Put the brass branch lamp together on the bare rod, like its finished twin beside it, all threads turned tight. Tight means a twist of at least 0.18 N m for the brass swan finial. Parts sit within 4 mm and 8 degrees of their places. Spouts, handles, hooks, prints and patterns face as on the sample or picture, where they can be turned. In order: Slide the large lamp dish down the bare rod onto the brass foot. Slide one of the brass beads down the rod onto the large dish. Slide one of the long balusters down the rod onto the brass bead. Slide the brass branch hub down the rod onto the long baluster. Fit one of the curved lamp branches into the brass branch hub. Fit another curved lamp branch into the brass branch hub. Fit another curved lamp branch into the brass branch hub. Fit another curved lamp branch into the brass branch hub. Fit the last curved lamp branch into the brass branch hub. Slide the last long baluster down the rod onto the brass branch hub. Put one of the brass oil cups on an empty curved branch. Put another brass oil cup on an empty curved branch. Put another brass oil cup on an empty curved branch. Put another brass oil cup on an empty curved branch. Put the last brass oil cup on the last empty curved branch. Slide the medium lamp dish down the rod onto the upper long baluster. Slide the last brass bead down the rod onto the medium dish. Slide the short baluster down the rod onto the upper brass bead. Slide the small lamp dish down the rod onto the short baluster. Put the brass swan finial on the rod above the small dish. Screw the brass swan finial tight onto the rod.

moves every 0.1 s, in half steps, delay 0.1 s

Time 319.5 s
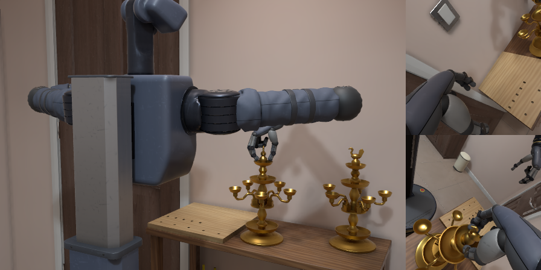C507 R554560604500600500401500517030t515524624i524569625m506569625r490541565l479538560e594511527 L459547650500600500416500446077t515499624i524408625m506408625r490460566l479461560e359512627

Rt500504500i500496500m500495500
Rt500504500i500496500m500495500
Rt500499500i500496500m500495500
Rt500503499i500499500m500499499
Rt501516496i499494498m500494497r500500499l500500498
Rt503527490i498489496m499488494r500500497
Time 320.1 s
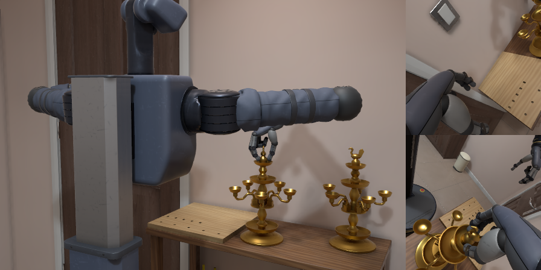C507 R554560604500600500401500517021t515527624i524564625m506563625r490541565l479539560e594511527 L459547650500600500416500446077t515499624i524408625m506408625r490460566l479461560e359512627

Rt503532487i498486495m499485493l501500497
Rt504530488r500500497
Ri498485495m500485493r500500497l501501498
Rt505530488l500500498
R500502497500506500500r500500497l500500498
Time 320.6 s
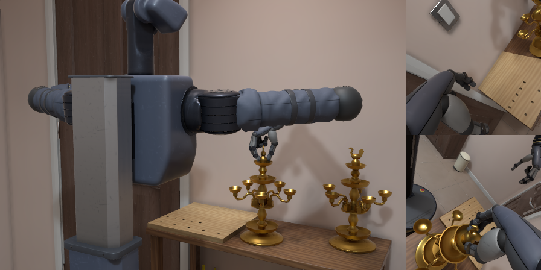C507 R554560604500600500401500517017t514530624i524563625m506562625r490541560l479540555e594511527 L459547650500600500416500446077t515499624i524408625m506408625r490460566l479461560e359512627

R500502497500530500500
R500502497500554500500r500501497l500501498e506490455
R500500497500566500500
R500500497500568500500
R500502497500568500500t506530488r499501499l500501498
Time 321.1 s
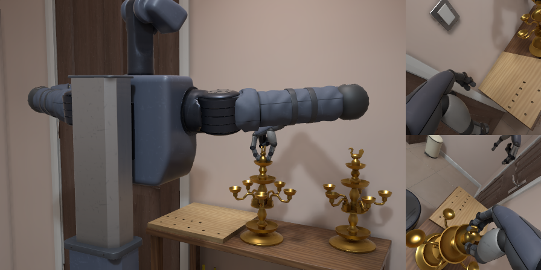C507 R554560604500600500419500559017t514530624i524563625m507562625r491541557l479541553e595510516 L459547650500600500416500446077t515499624i524408625m506408625r490460566l479461560e359512627

R500502497500568500500
R499500499500566500500
R499500499501566501500e499486473
R499502499503568500500
R500502500501568499500t509531487r500501499
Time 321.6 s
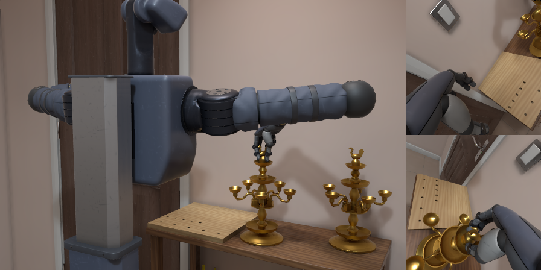C507 R554560604500600500463500593017t512530624i525562625m507563625r490542556l478542551e595508509 L459546650500600500416500446077t515499624i524408625m506408625r490460566l479461560e359512627

R500500500500566500500
R501500501500566500500
R501502501500568500500
R503500500500568500500t512530487m498482492e499482541
R503500500500566500500
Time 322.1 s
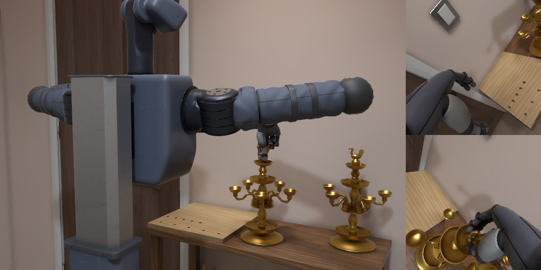C507 R553560604500600500524500597016t510531623i525561625m507564625r490543556l478542551e595506513 L459547650500600500416500446077t515499624i524408625m506408625r490460566l479461560e359512627

R503500503500568500500
R503500503499568501500t514529488i496486495m500484493
R504500501499568501500e486484571
R503500500500568500500t515530488
R503502500500568500500e477484571
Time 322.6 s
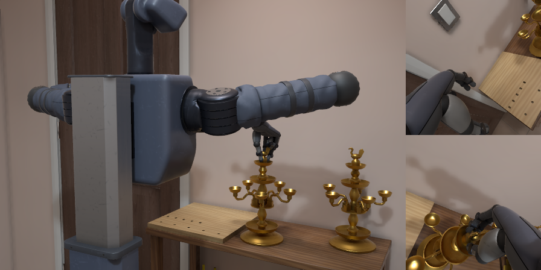C507 R553560604500600500576500565015t510531623i525560625m506563625r490543556l478542551e592502529 L458546650500600500416500446077t515499624i524408625m506408625r490460566l479461560e359512627

R504502499499568501500t516530487m500483492
R504502499497562500500e476486558
R504502499497538500500t518531487
R503500497499516501500
Rt519531486m498482491
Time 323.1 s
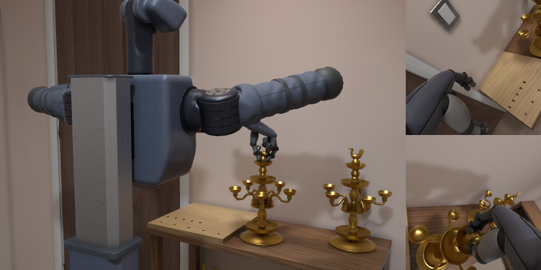C507 R553560605501600500597499525015t510531623i526559624m507563625r490543556l478542551e587498544 L458547650500600500416500446077t515499624i524408625m506408625r490460566l479461560e359512627

hold
R504502496499500501500t514523492i496491496m499487494
R504502496499486501500t505507499i499498499m500496499
R504500496499472501500t500499500i500501500m501501500e510498473
R504500496499466501500t500498500i500502500m501502500
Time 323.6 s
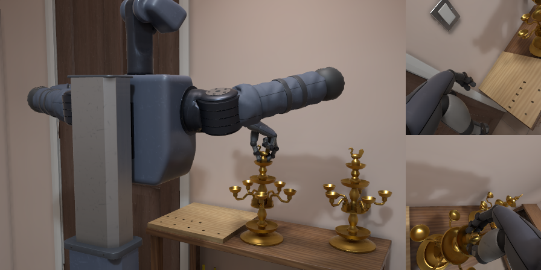C507 R553560605500600500595500532017t510530624i526560624m506564625r490543556l478542551e587498543 L458547650500600500416500446077t515499624i524408625m506408625r490460566l479461560e359512627

R503502497500464500500t500498500i500503500m501504500
R500502497500464500500t500497499i500504500m500505500r500500501
R499498499499466501500t503489500i501514500m500512500r500499502l500499501
R500486500499480501500t504485500i499517501m499513500r500498506l501498505
R500474500t504489501i498513501r500499504l500499504e500482486
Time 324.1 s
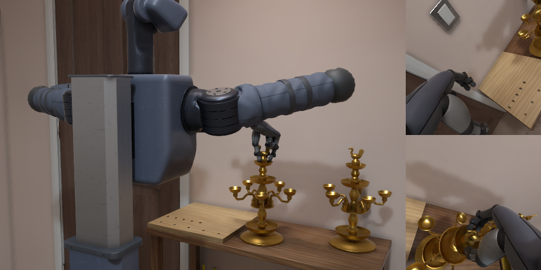C507 R554560604500600500580500559037t512520624i526571625m507574625r490542557l478541552e591499533 L459547650500600500416500446077t515499624i524408625m506408625r490460566l479461560e359512627

R497460500t502496501r500497504l500499503
R490450501r500498504l501498503
R470448504
R445454510t501500500l501500502
R415464517r500501501
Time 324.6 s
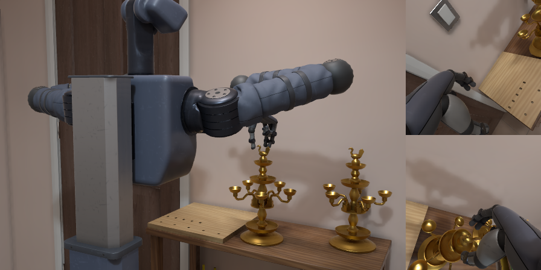C507 R549548605500600500580500560052t514513625i524580626m506581625r490539564l479538557e589493533 L459546650500600500416500446077t515499624i524408625m506408625r490460566l479461560e359512627

R398474522r500501501l500501501e448458589
R400486521r500501501l500500501e443462585
R417494515l500500501
R442498510r500500501l500500501
R466500506
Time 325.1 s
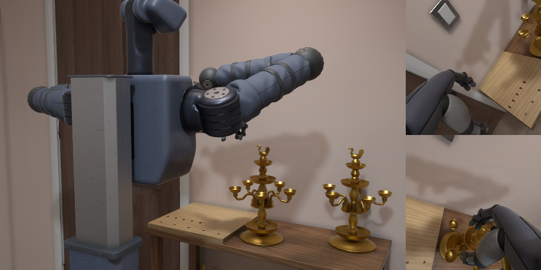C507 R525543610501600500580500560052t515513625i524580626m506581625r490540566l479539559e576484554 L458547650500600500416500446077t515499624i524408625m506408625r490460566l479461560e359512627

R484500501
hold
hold
hold
hold
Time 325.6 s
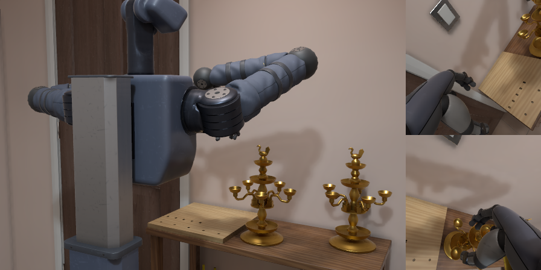C507 R522543610500600500580500560052t515513625i524580626m506581625r490540566l478539559e573484559 L459547650500600500416500446077t515499624i524408625m506408625r490460566l479461560e359512627

hold
hold
hold
hold
hold
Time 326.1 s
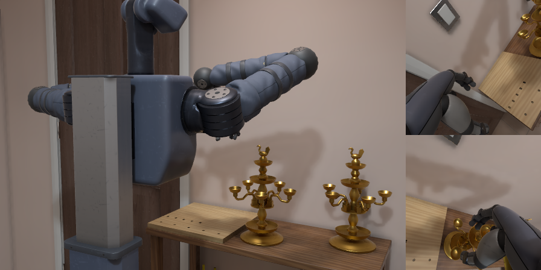C507 R522543610500600500580500560052t515513625i524580626m506581625r490540566l478539559e573484558 L459547650500600500416500446077t515499624i524408625m506408625r490460566l479461560e359512627

done
